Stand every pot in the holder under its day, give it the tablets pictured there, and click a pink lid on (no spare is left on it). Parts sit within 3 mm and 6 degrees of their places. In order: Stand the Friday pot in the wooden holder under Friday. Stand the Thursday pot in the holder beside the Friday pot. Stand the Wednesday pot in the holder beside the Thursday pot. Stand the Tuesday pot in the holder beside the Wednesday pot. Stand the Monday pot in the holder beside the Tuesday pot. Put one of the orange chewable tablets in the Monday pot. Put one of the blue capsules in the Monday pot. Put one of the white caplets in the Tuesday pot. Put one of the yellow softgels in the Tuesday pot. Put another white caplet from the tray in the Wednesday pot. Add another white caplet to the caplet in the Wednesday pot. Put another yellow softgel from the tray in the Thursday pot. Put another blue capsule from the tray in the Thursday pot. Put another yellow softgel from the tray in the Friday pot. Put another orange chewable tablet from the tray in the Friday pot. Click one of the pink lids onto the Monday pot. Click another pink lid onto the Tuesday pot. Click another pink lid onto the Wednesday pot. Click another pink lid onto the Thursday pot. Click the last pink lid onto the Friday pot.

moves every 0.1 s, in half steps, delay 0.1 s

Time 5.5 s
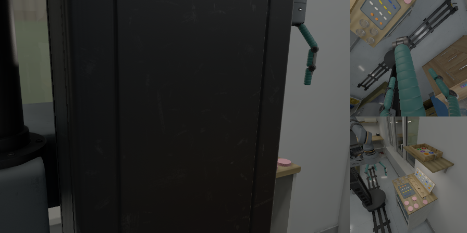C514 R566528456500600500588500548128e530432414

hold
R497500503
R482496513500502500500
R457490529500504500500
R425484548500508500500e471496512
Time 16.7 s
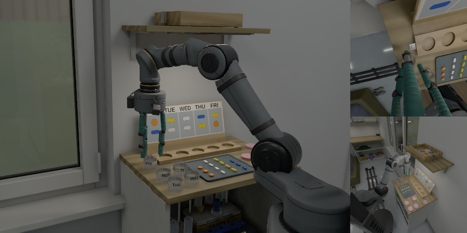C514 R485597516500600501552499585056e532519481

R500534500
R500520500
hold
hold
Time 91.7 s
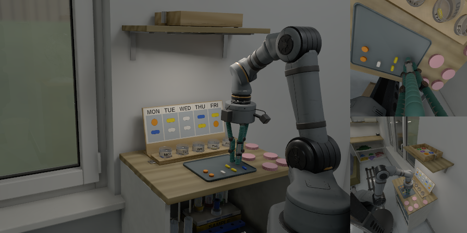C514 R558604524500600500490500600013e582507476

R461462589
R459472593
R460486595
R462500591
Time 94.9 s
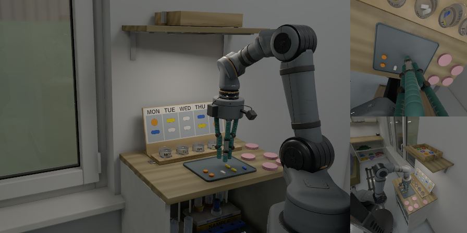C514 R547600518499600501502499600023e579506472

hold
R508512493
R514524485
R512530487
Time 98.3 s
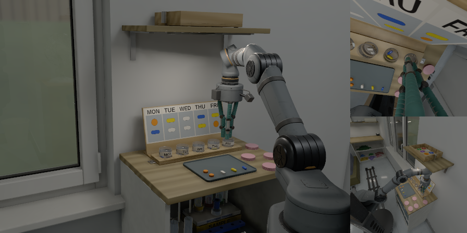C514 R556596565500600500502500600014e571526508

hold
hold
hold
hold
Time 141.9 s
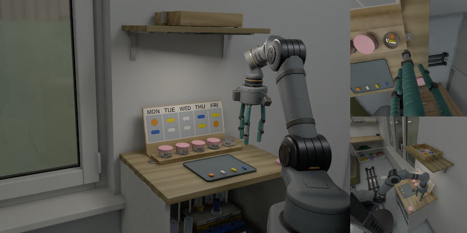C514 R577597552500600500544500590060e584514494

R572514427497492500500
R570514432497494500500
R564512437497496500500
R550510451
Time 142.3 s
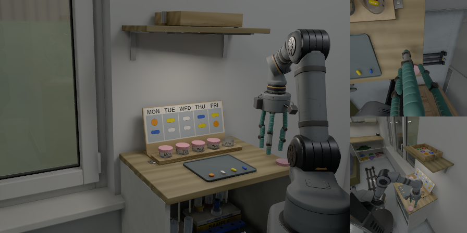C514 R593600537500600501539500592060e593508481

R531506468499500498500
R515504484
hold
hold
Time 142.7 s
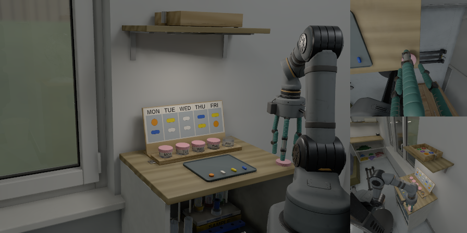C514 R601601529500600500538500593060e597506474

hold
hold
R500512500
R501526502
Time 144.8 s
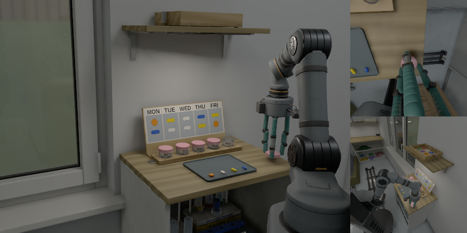C514 R591602538500600500538500593050e593508481

R429474561
R427474563
R426478561
R427482560
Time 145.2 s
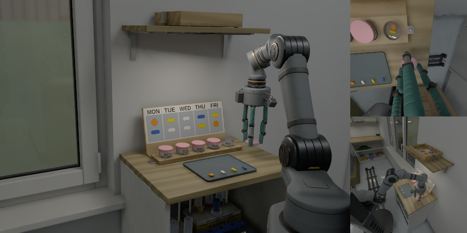C514 R575596551500600499538501593050e584513492

R432490559
R436498555
R451502542
R468504527
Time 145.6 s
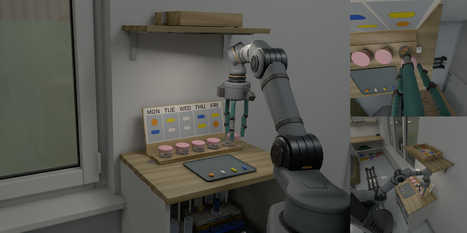C514 R561594563500600499538501592050e573522505

R486508515
R497514505
R500516503
R500514500
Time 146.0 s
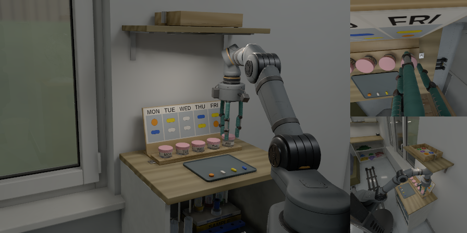C514 R558596566500600500538500593050e570526509

R500514500
R501512502
hold
hold
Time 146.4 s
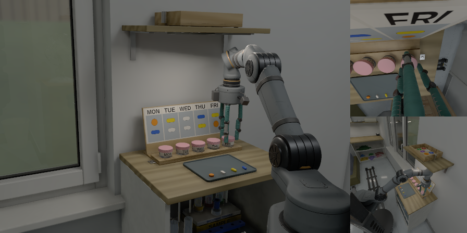C514 R558599566500600500538500593050e570526508

R500504500
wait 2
R500504500500500500490
R500506500
R500510500
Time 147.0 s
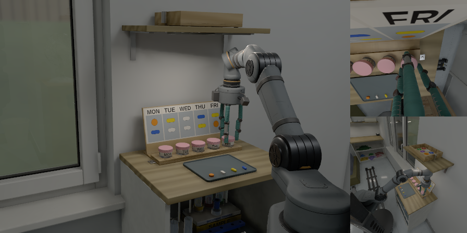C514 R558599566500600500538500593050e570525508

R500514500
R500520500
R500524500
R500524500
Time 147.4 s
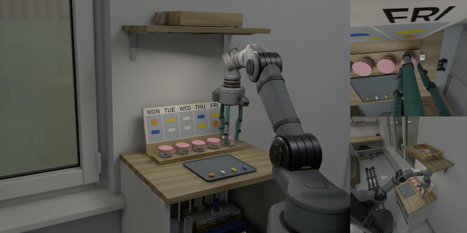C514 R558599566500600501538499593049e570525508

hold
R500510500
R500498500
R500488500
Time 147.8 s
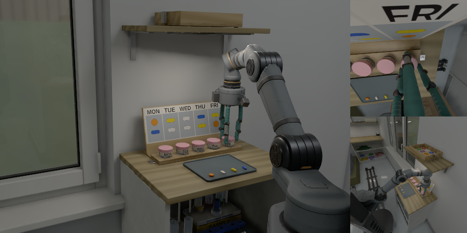C514 R558600566500600501538499593049e570525508

R500480500
hold
R500496500
hold
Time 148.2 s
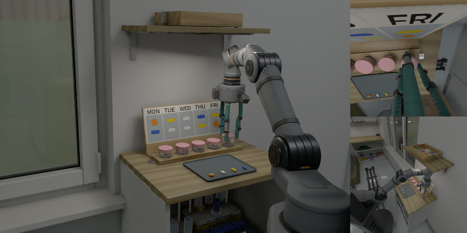C514 R558597566500600500538500593049e570525508

hold
R500506500
R500514500
R500516500
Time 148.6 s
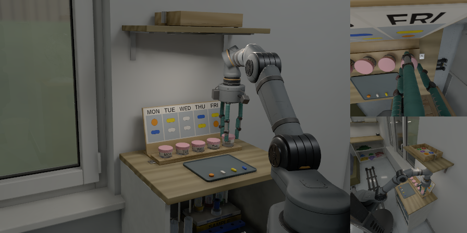C514 R558598566500600500538500593049e570525508

R500512500500500500511
R500506500
hold
hold
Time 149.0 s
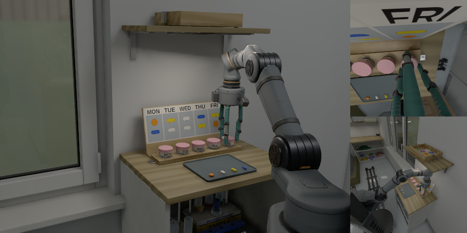C514 R558600566500600500538500593056e570525508

hold
hold
R500482500
R499466496
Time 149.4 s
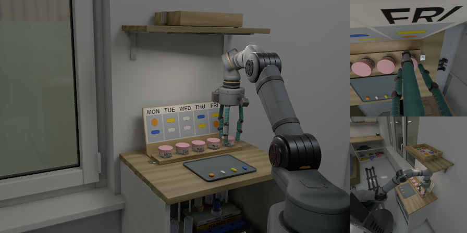C514 R558600566500600500538500593060e570525508

R492468481
R480480459500500500540e503472466
R466490429500500500540
R460494408498500501540
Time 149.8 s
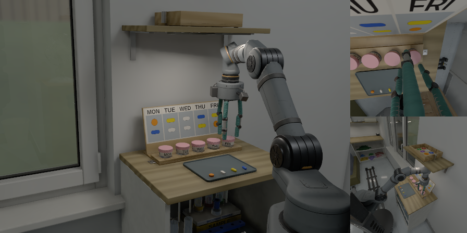C514 R555594559500600500538499593063e570522504

R464494397498500501540
R479492396499500498540
R514484406497500500540
R543478424497500500536
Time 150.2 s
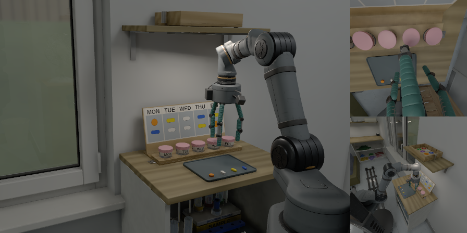C514 R549592538500600501538499593096e571510486

R552480450
R543484471
R524492488
hold
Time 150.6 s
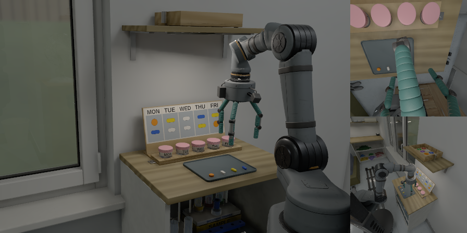C514 R558588528500600501538499593128e579505473

hold
hold
hold
hold
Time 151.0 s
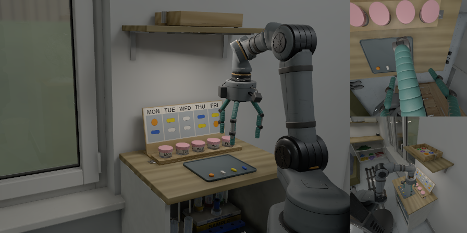C514 R559588528500600500538500592128e579505473

hold
hold
hold
hold
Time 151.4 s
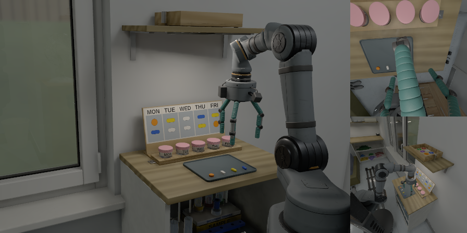C514 R559588528500600500538500593128e579505473

hold
hold
hold
hold
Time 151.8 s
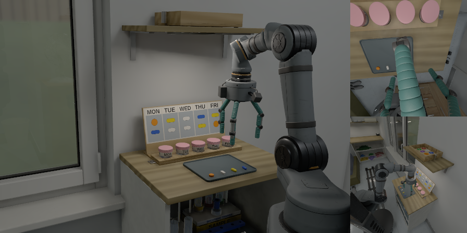C514 R559588528500600500538500593128e579505473

done
